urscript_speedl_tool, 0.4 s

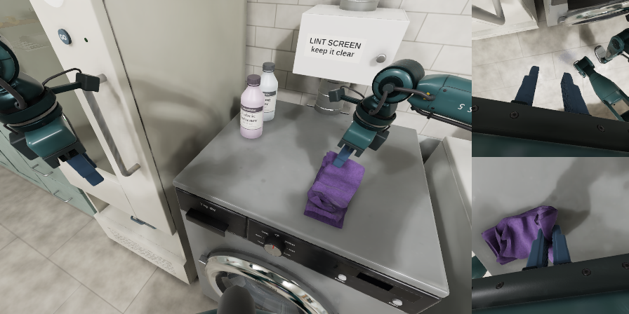R 249 354 401, -12 98 14, 62 -4 79, 8. L -261 282 289, 13 98 12, 65 1 -76, 34. Base. Head 0 41. Camera 1277, 0 65 76, 100 0 0

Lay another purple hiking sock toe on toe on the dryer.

speedl(in_tool([-0.028, -0.153, -0.024, -0.50, -0.05, -0.61]), a=5) # right
rq_move(243) # right
speedl(in_tool([0.000, 0.000, 0.000, 0.00, 0.00, 0.00]), a=5) # left
rq_move(177) # left
set_base([0.000, 0.000, 0.000])
set_head([0.00, 0.00])
